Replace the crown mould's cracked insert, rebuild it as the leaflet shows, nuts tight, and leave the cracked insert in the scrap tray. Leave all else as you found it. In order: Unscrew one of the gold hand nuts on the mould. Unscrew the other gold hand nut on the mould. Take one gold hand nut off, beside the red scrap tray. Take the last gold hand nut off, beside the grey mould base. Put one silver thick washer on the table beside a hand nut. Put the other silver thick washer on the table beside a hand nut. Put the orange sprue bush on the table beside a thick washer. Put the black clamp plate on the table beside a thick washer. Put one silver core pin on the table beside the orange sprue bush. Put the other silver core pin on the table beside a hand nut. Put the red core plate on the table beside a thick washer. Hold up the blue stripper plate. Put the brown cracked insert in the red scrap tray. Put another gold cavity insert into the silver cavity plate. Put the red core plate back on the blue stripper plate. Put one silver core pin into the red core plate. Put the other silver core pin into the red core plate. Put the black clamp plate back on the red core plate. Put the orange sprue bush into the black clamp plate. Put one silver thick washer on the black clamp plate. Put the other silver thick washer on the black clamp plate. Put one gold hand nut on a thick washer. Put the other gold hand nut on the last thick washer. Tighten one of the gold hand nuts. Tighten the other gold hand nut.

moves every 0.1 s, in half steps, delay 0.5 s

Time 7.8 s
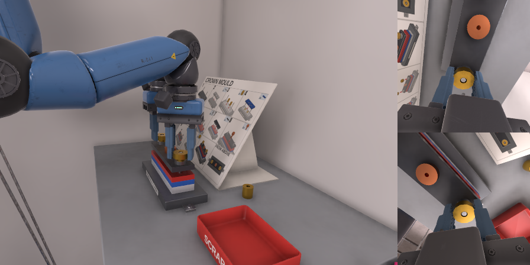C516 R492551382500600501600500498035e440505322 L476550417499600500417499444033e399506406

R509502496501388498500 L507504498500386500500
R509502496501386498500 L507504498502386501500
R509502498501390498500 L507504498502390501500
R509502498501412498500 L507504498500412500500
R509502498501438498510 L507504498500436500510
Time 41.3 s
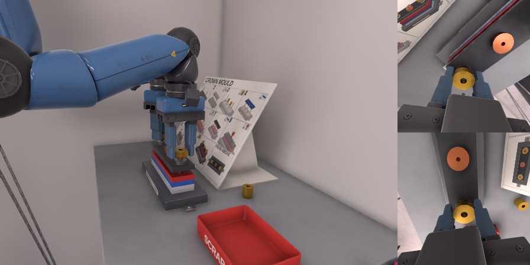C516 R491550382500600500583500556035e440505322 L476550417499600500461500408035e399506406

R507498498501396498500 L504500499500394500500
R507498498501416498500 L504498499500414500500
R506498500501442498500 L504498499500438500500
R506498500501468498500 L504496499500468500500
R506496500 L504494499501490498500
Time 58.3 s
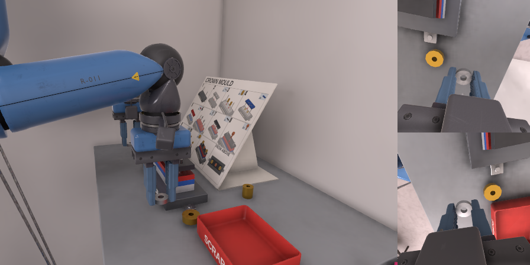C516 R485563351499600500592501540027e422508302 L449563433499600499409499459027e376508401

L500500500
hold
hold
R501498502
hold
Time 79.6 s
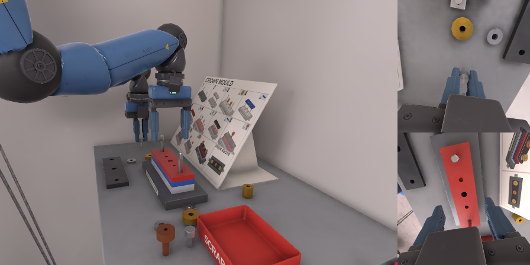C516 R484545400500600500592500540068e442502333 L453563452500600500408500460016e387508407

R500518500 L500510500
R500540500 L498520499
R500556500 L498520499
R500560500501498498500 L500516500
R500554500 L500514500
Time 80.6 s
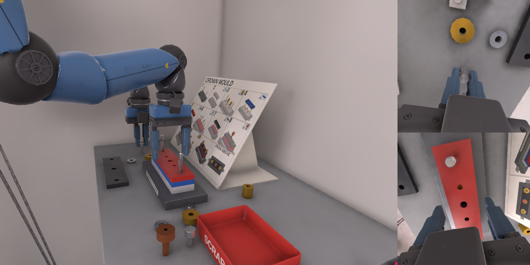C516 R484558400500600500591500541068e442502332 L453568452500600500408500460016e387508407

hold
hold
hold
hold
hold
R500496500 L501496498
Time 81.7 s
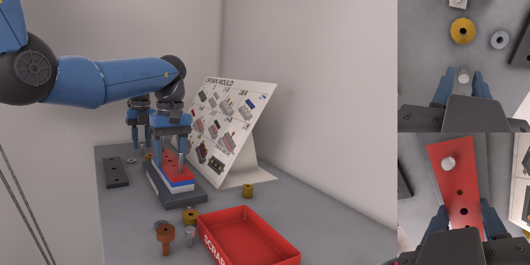C516 R484562399500600500591500541054e442502331 L453569452500600500408500460032e387508407

R499444498 L523450460500500500505
R494466484 L536454441
R484484465 L547458421499500502516
R474494441 L551466410
R465498421502500501500 L553474407500500500512
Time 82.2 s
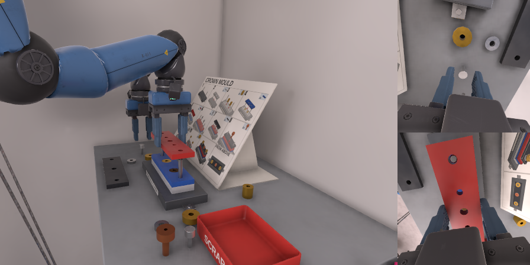C516 R483545399501600500591499541054e442502332 L456558447500600500408500460032e387508407

R459500411502500499500 L554480405
R459504411502500499500 L554486405498500499508
R460516415500500500500 L553492407
R463534420495500503500 L551496414498500499503
R470556434 L541498432
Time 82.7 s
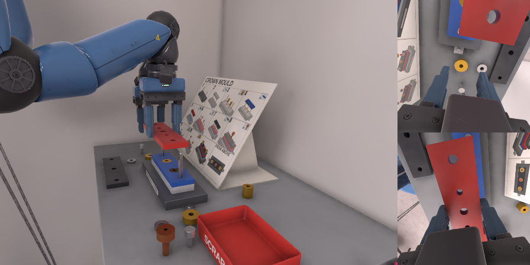C516 R479540390501600500591499541054e439504327 L467548429499600501408500460055e391507406

R478574451 L527500453
R484584467 L514500477
R491582481
R496564493
R497542497
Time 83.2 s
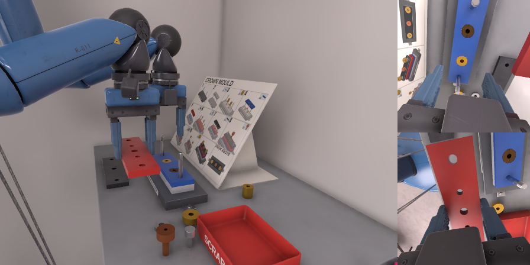C516 R469546366500600500591500541054e425508304 L481545404500600501408500460068e403505404

R498518499 L500500500
R500502500
hold
hold
R500508500 L498522499
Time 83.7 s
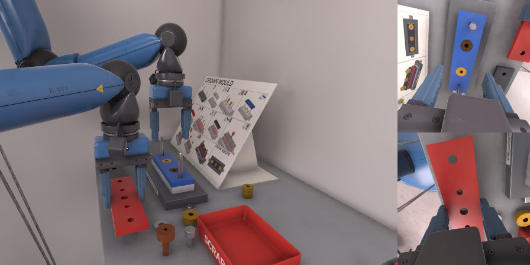C516 R465569359500600500591500541054e418507295 L484545399500600500408500460068e406505402

R500518500 L498548501
R500518500 L498564501
R500514500 L500570500
R500510500 L500562500
R500506500 L500546500501500498500
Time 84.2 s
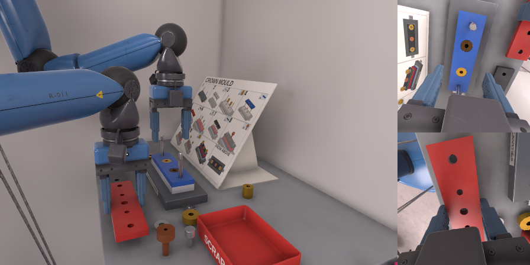C516 R466569359500600500591500541054e418507295 L484546399500600500408500460068e406505402

L500524500
R498500499
hold
R498500499500500500514 L498500499500500500472
R500500500
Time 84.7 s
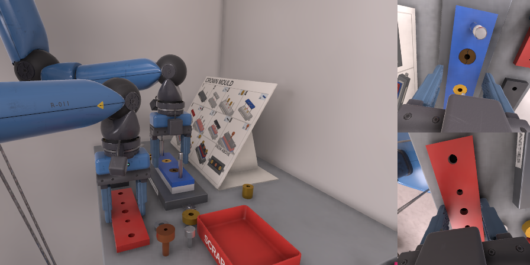C516 R466575359500600500591500541054e418507295 L484564399500600500408500460068e404505402

hold
L500498500
hold
hold
R500498500 L500494500
R500486500 L500476500
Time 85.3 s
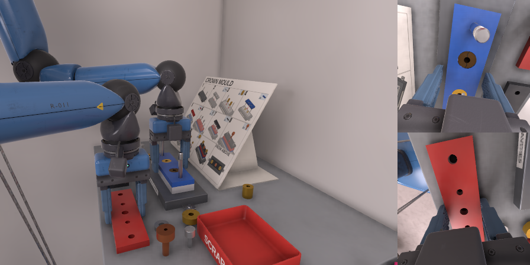C516 R466575359500600500591500541054e418507295 L483565399500600500408500460067e404505402

R500474500 L500450500
R499466502 L500420500
R501458504 L500402500
R503448505 L501408498
R504442507500500500497 L499428502
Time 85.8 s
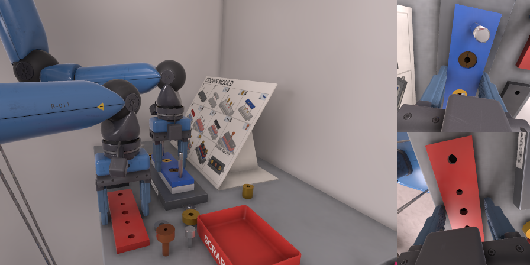C516 R466574359500600500591500541068e418507295 L484564399500600500408500460054e404505402

R513432520 L490456516501500498500
R520424532 L479478534499500496500
R529434547 L462492558500500494500
R538452560500500500484 L448498579502500494500
R545472572 L439500590503500497500
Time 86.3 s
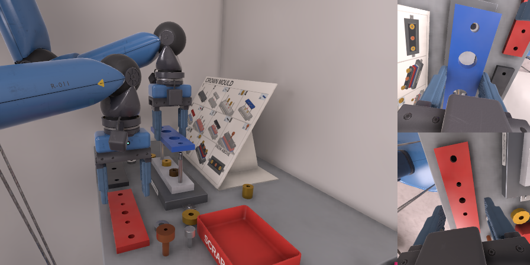C516 R466561360500600500591500541068e419507296 L483541399500600500408500460054e407504402

R548488577500502500490 L439498591
R549496575 L439500591502500499500
R548498568500500500497 L439506590504500501500
R536498553 L441514584503498505500
R524498535 L445522576500498508500
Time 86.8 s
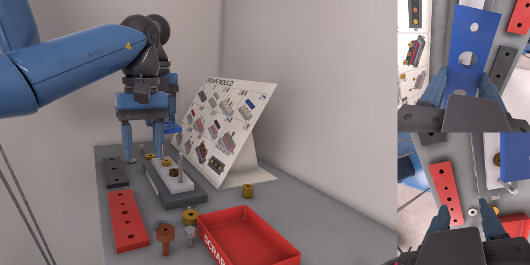C516 R474546372500600500591500541048e427508307 L474539414505600500408505460054e398506405

R510498515 L461530554498500508500
R503498503 L478530527498500506500
L492518508
hold
L500498500
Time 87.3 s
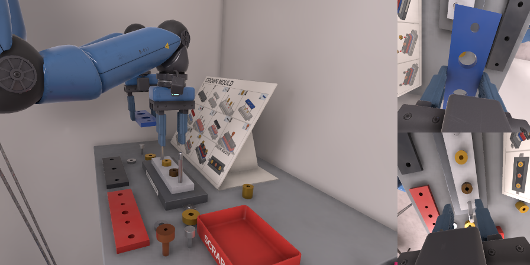C516 R486545391500600500592500540038e440504326 L457541439503600501409504459054e387508406

hold
R498504499
R498524499
R498546499
R499562498
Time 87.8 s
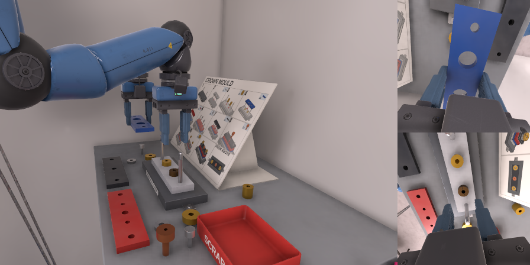C516 R487545392500600500592500540038e442503328 L453546444500600500409500459054e386508406

R501568498
R500562500
R500548500
R500524500
R500506500
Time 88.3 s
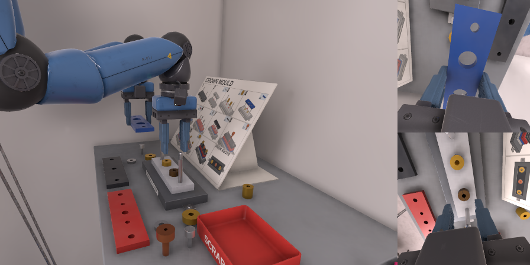C516 R487554392500600500592500540038e441504327 L453547445500600500409500459054e386508406

hold
R498498499500500500474
hold
hold
hold
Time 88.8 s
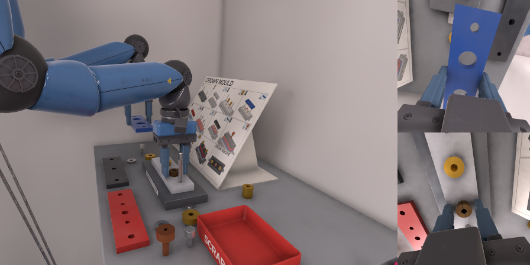C516 R487565392500600500592500540038e441504327 L453547445500600500409500459054e386508406

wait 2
R501496498
R501478498
R500456500
R500430500
R498412499
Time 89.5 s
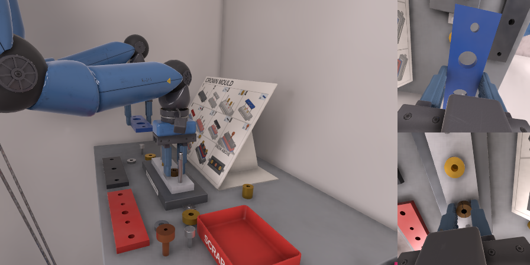C516 R487565392500600500592500540025e441504327 L453547445500600500409500459054e386508406

R499422498
R502440494
R514460479500502500500
R528476458500504500500
R538490434500506500500
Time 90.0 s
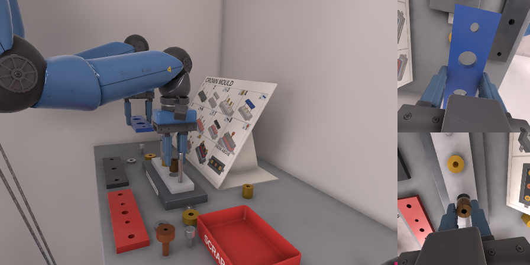C516 R487556392500600500592500540025e441504327 L453547445500600500409500459054e386508406

R549496418500508500500
R552498410500510500500
R552498410498510499500
R552502410498508499500
R554508413498508499500
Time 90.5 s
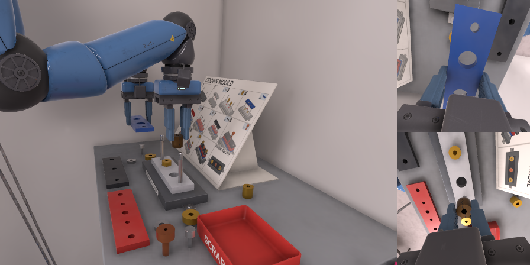C516 R490541387500600500592500539025e442504326 L453547445500600500409500459054e386508406

R551518414498510499500
R549532418501512498500
R541548432501508498500
R530558450
R516556471
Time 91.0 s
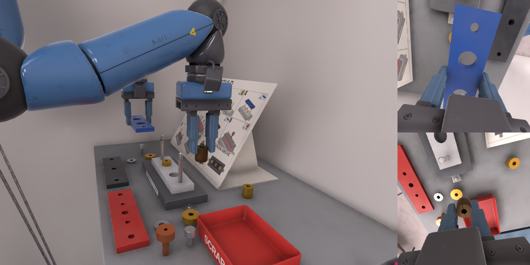C516 R505541362500600501595500531025e443505317 L453546445500600500409500459054e386508406

R505544487
R501522496
R500506500
hold
hold
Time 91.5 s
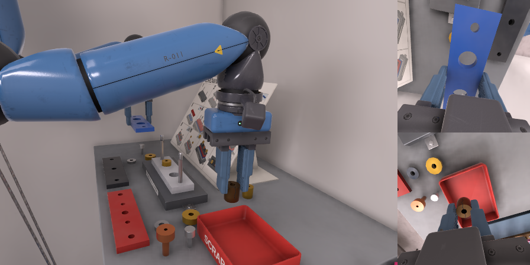C516 R517551343500600501597500524025e444506312 L453546445500600500409500459054e386508406

R500516500
R499536502
R499544502
R500544500
R500532500
